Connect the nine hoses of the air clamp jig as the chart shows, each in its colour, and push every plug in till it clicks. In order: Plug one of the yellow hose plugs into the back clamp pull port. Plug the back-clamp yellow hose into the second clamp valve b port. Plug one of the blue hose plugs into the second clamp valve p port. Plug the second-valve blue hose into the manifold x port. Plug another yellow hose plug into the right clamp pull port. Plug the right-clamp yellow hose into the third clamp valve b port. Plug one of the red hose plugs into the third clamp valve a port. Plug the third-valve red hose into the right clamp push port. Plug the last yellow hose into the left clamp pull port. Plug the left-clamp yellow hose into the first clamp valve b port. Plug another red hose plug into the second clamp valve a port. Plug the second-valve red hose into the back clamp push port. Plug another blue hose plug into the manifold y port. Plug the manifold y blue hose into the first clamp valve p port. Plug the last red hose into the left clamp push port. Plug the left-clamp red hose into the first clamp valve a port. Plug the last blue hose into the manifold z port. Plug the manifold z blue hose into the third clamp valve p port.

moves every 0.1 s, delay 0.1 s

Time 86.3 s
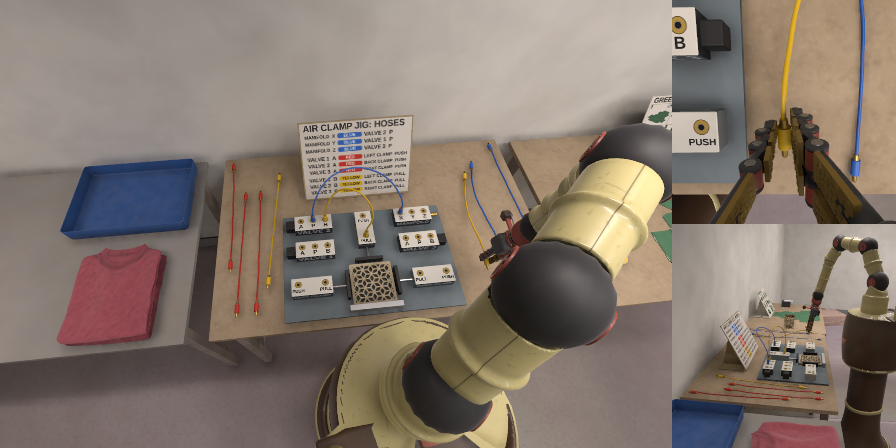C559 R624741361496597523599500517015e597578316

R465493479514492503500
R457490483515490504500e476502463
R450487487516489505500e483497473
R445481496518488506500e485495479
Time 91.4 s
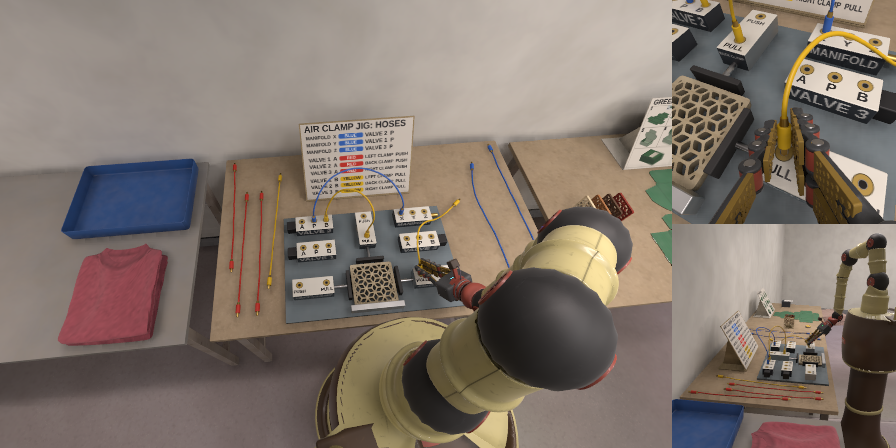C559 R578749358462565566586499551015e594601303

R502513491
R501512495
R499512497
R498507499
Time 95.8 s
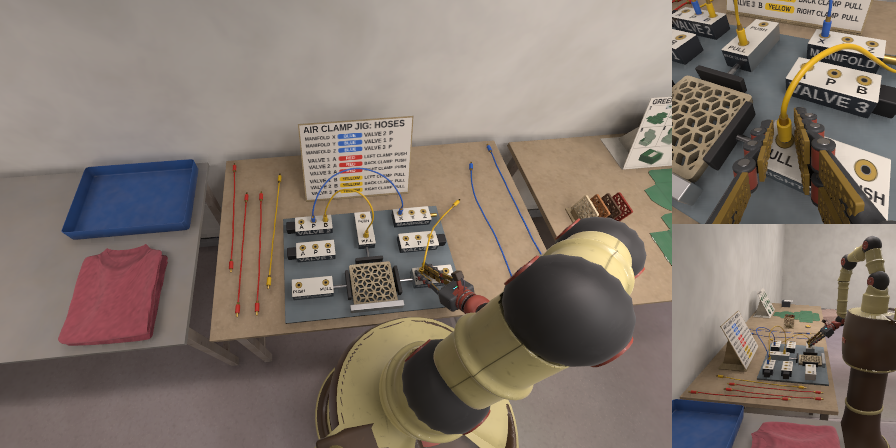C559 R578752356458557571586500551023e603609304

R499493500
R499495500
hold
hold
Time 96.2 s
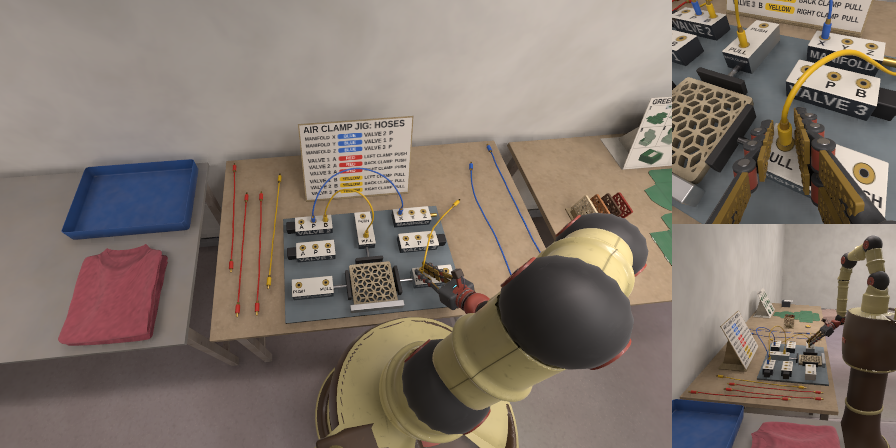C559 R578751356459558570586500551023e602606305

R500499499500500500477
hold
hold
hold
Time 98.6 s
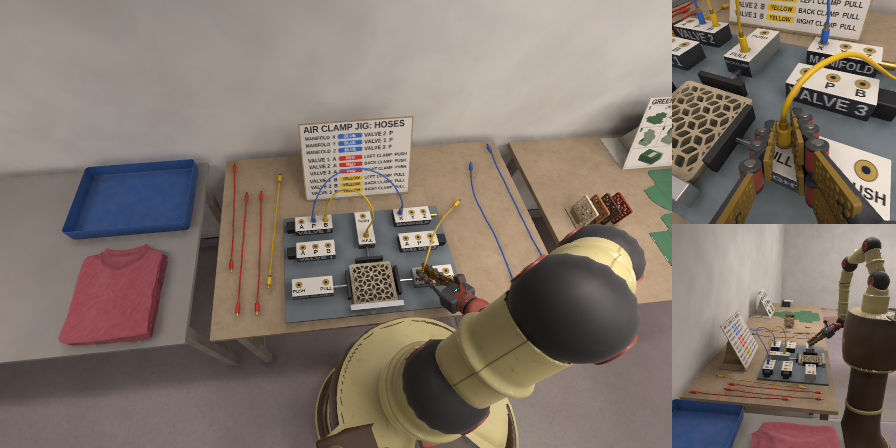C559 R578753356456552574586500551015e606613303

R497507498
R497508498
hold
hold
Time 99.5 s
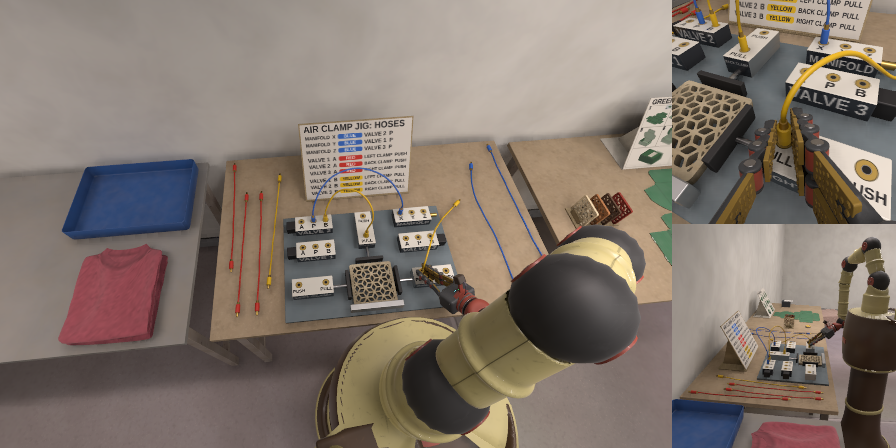C559 R578752356457553573586500551015e605612303

hold
hold
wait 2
R500496499
hold
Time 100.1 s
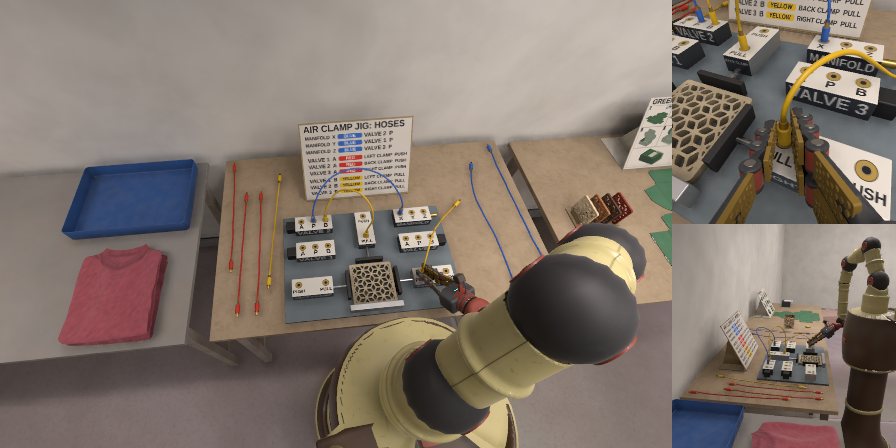C559 R578752356457553573586500551015e605612303

hold
hold
R499498499500500500500
hold
hold
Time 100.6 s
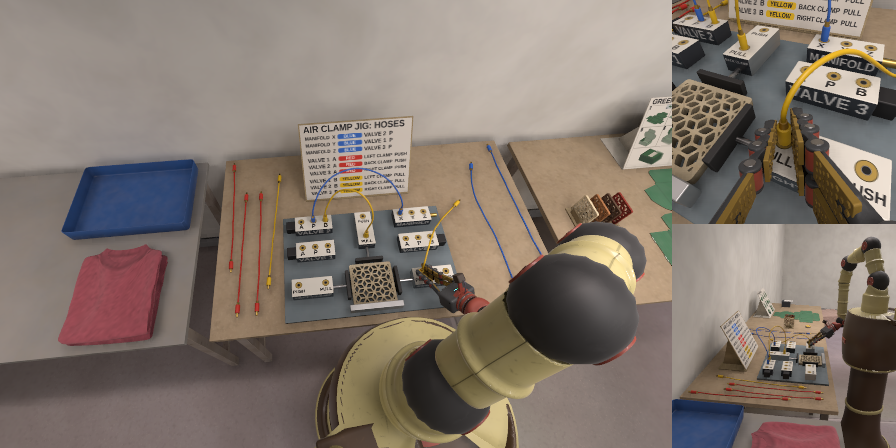C559 R578753356457554572586500551015e605611304

hold
hold
hold
hold
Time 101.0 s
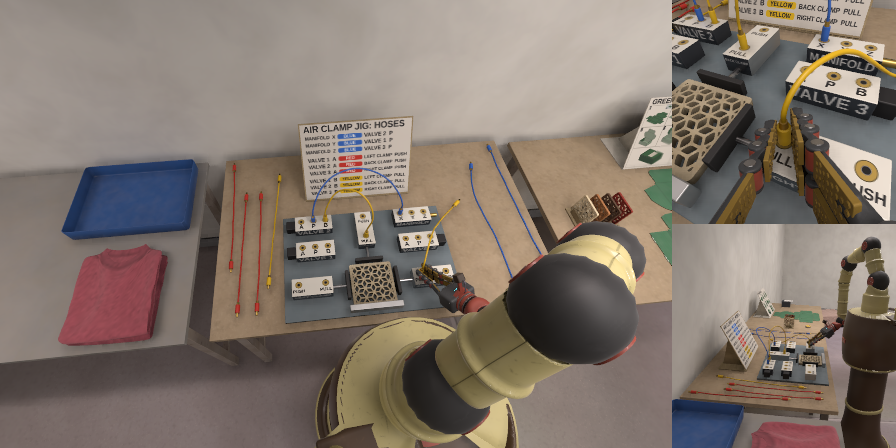C559 R578753356457554572586500551015e605611304

hold
R499498499500500500514
R499498499500500500513
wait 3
R500499499
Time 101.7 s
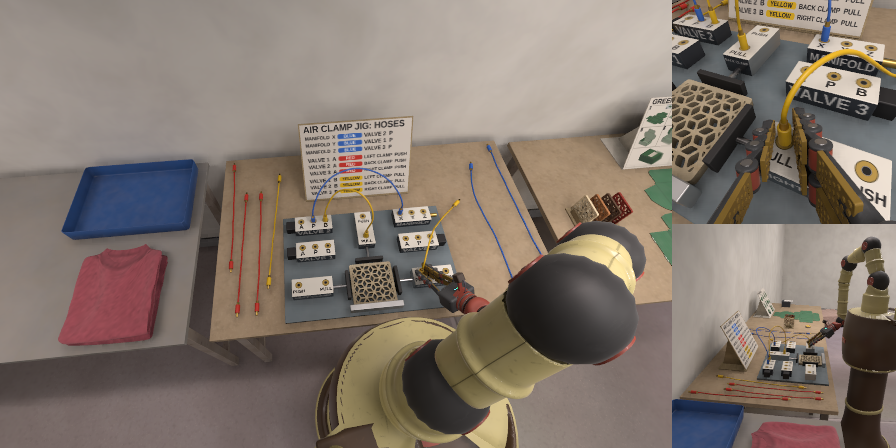C559 R578752356457554572586500551028e605611304

hold
hold
R501497496
R506487488501500500500
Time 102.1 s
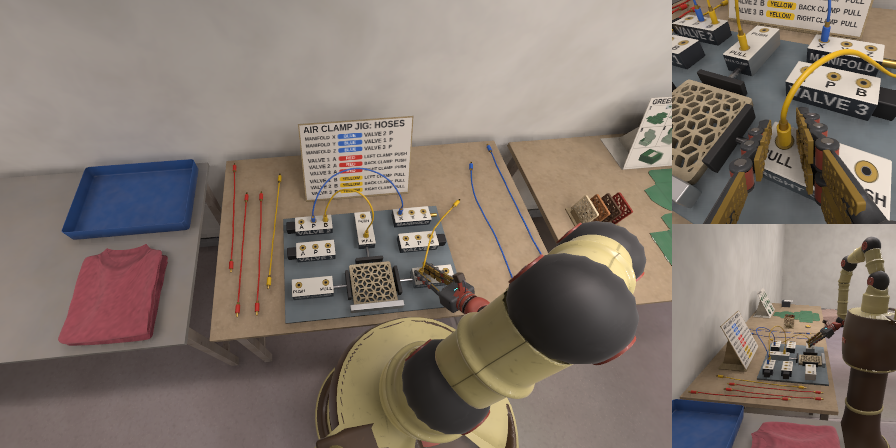C559 R578752356457554572586500551028e605611303

R513477479
R520472475
R525474479
R529481495499498499500
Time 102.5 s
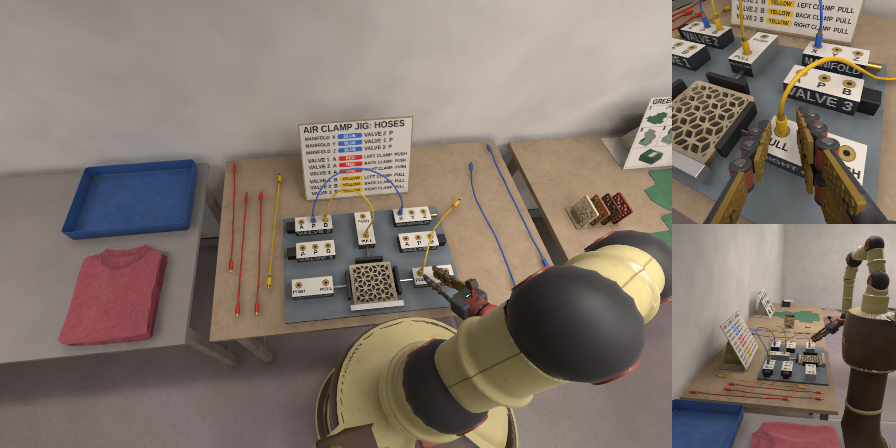C559 R586743347457553573586500551028e610602294

R532488514497494498500
R531494532493485495500
R528497541489477492500
R523497543488473488500
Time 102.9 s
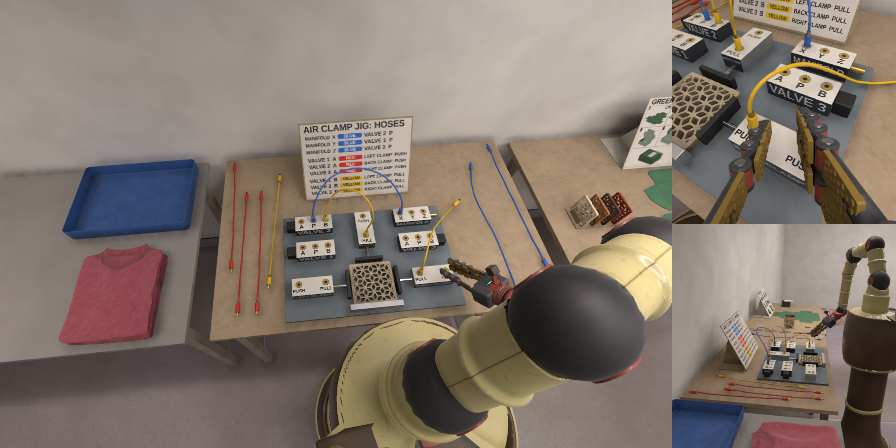C559 R599740358448562559575500566028e611596303

R520497540488471486500
R517496538490470485500
R517496538491470483500
R517496539493470482500
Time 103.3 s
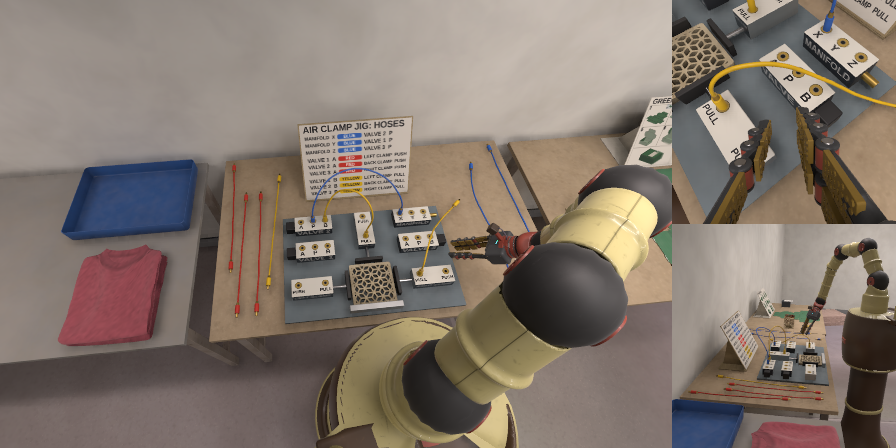C559 R606740374446580524541500591028e606593321

R517496540495471482500
R516496539497471482500
R516496539499470481500
R516496540502470481500
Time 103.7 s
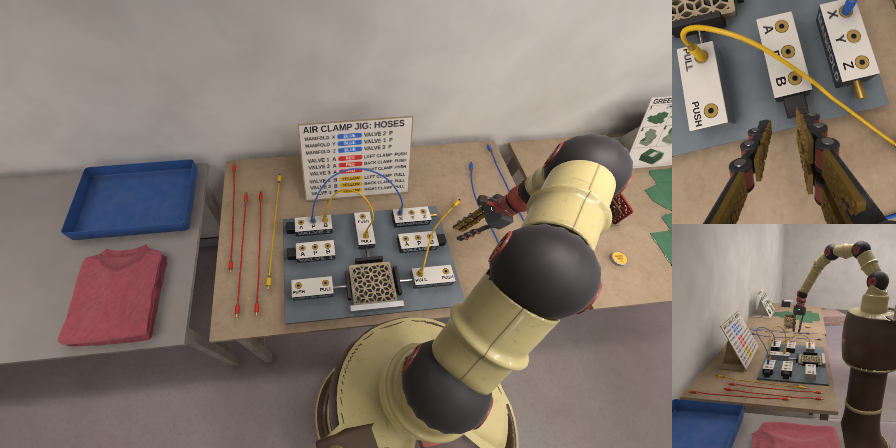C559 R614739391464593499499500600028e598595335

R515497540504470482500
R515497540505470482500
R515497541507470482500
R515497543509470483500
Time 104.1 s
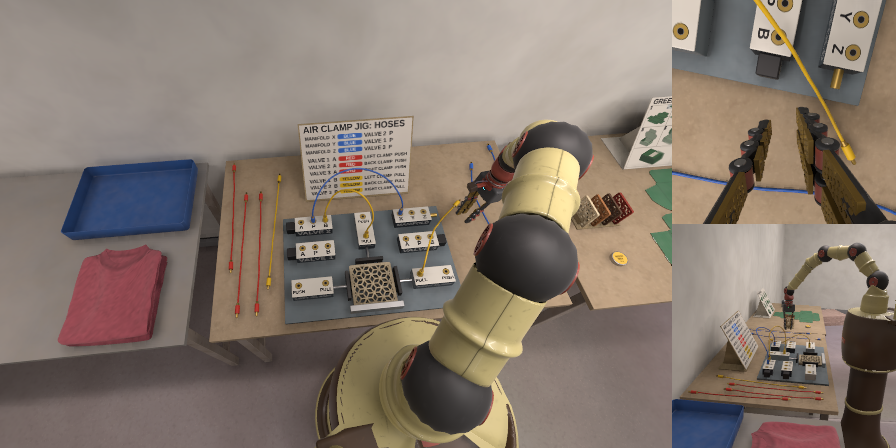C559 R621738409490599495457500590028e590598343

R513499543510471485500
R511501546510475488500
R507506546509481491500
R504515537506489494500
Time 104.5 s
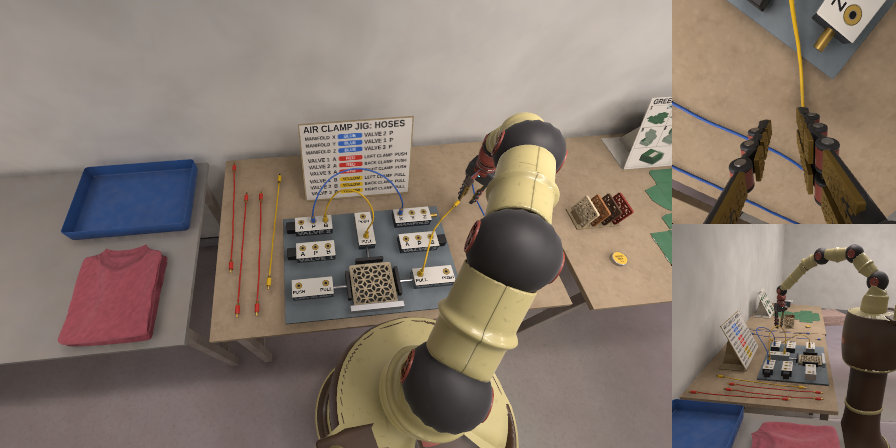C559 R627740431508599509427500568028e586604349

R501524524503495497500
R500525511
R499520501
R499510496
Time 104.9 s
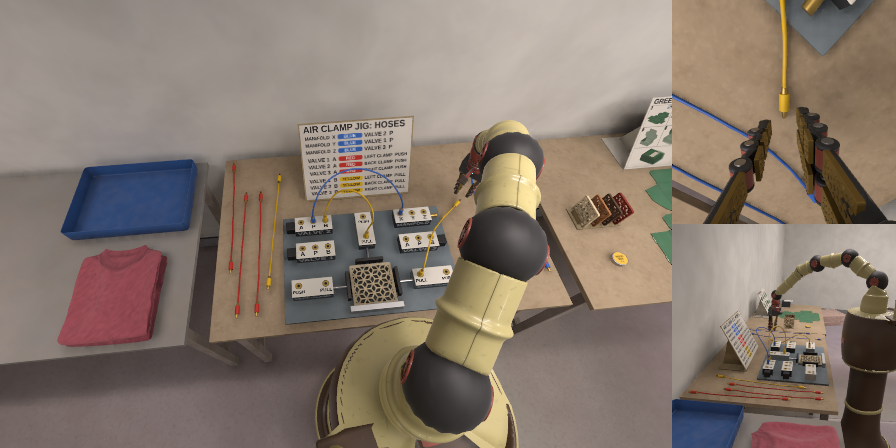C559 R627748436510599510425501566028e586615352

hold
hold
hold
hold
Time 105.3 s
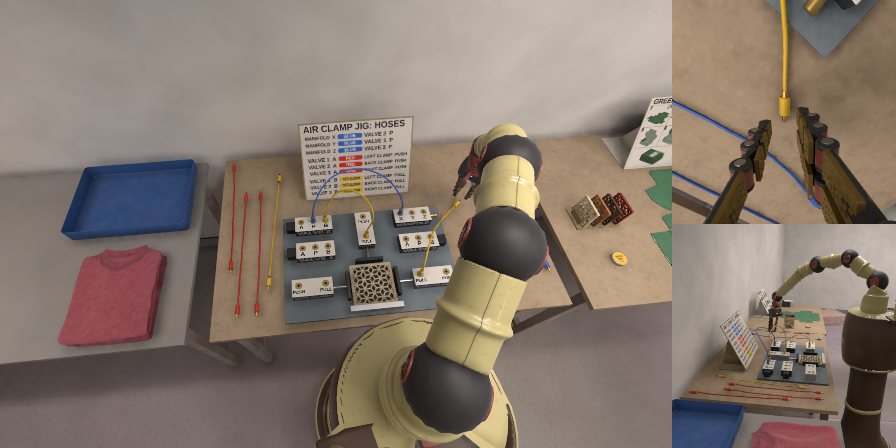C559 R627749436510599511425500566028e586615353

hold
hold
hold
R497511496500501500500
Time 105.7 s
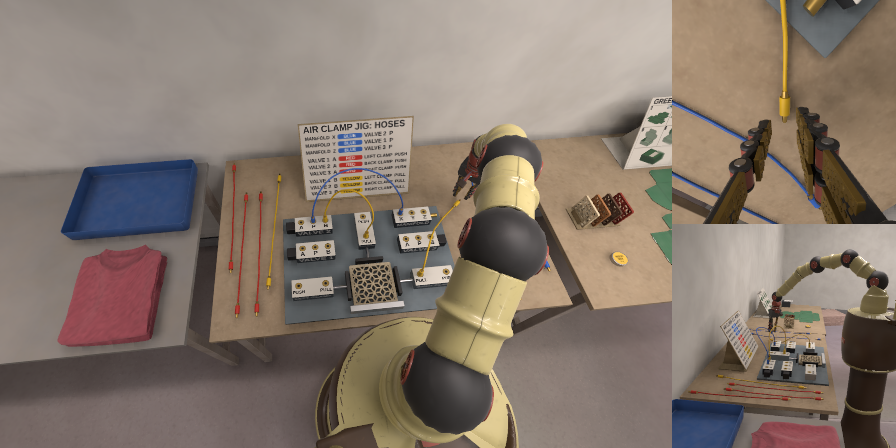C559 R627750435510599511425500566028e586615353

R496525494500503500500
R495535494500503500500
R497532497501503500500
R497525497
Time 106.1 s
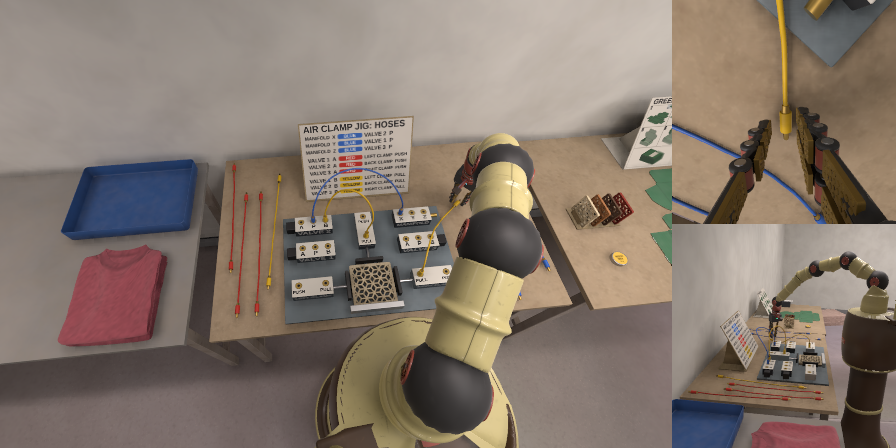C559 R625762434510599510428500569028e586625354

R498516497
R499505499
hold
hold
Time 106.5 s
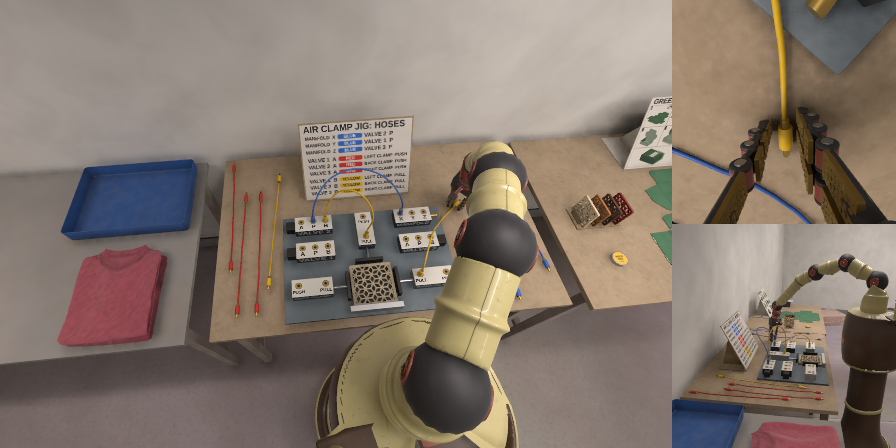C559 R625767434510599510428500570028e586628354

R500500498
R500501498
hold
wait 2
R499501498500500499472
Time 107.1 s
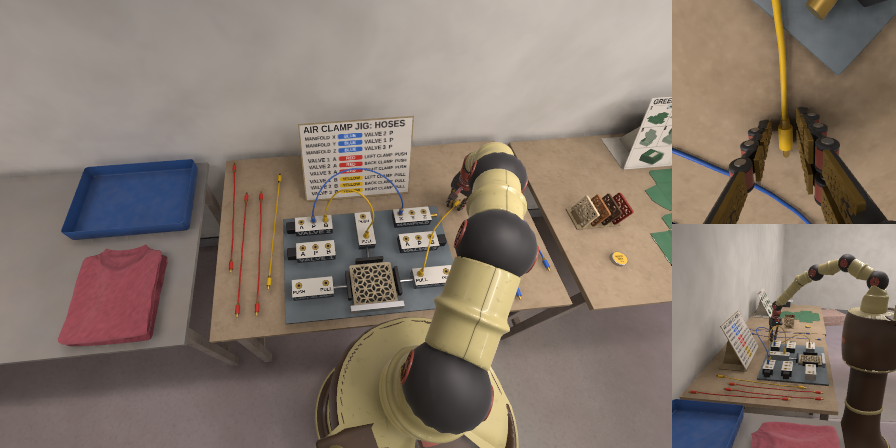C559 R625767434509599510428499570028e587629355

hold
hold
R500501498
hold
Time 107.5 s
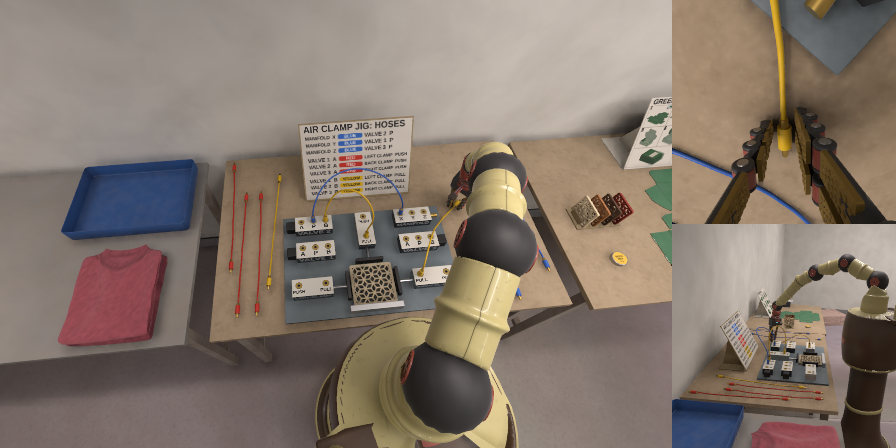C559 R625767434509599511428499570017e587629355

hold
hold
hold
R499493497
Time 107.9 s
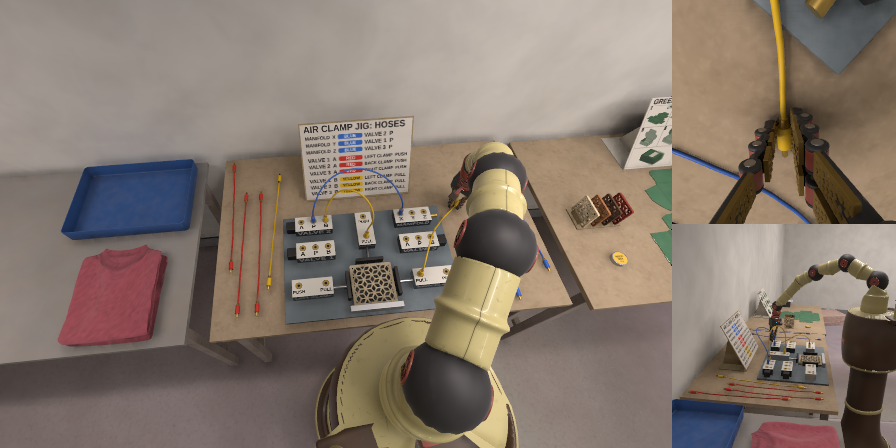C559 R625767434510599511428499570015e586629355

R499480497
R498459498500499500500
R496441496499498501500
R492434490496497503500e496459492
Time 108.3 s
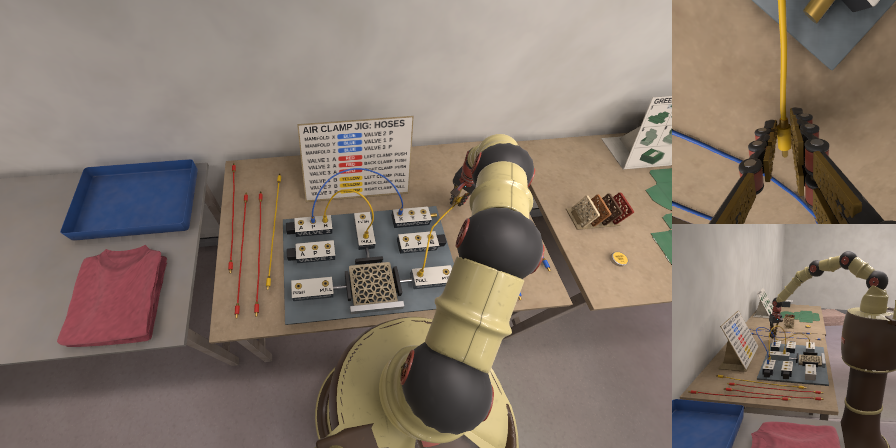C559 R624754433510599511427500569015e585615352

R487436483492495507500
R480443475487493511500
R473450466482492514500
R467459456478491516500
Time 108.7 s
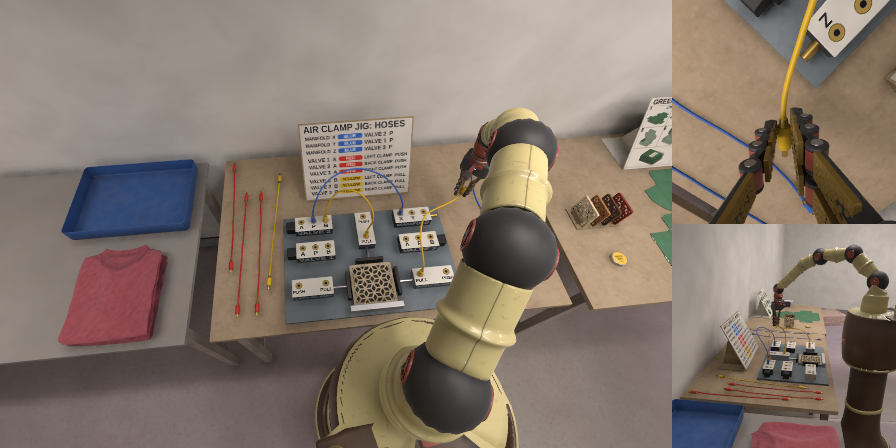C559 R617731424497600496421500562015e584599349

R464465449476491517500
R461473444476492516500
R460481442476492515500
R462491447478492513500
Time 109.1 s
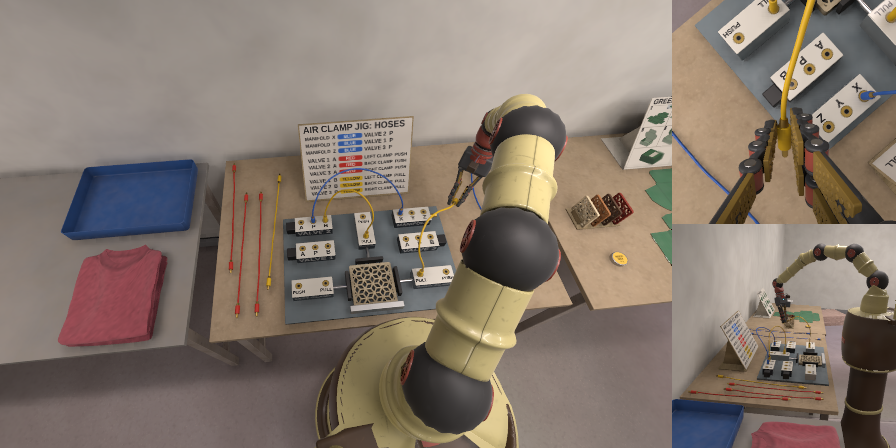C559 R602720402479591464414500552015e583595349

R466502456480493511500
R472516467482494509500
R480531477484495508500
R487540486487496507500
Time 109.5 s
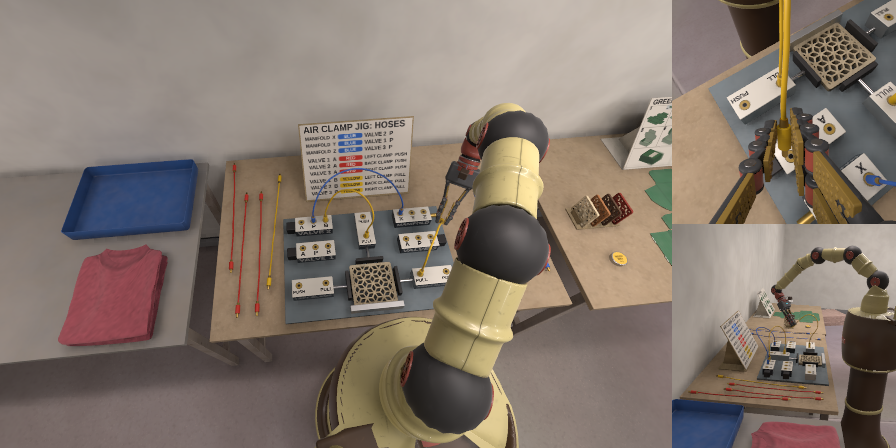C559 R591726389472575440410501543015e581606355

R494542493491498505500
R498537497496499502500
R499527499
R499515499
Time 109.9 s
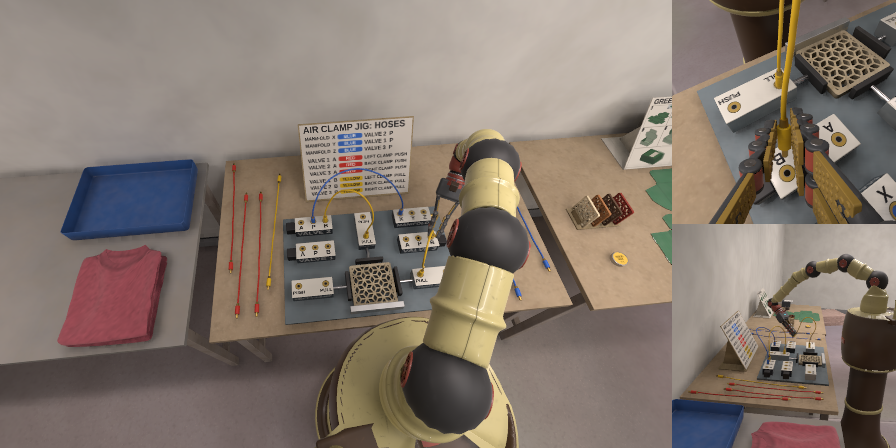C559 R589742387470568433409500541015e581625358

hold
hold
hold
hold
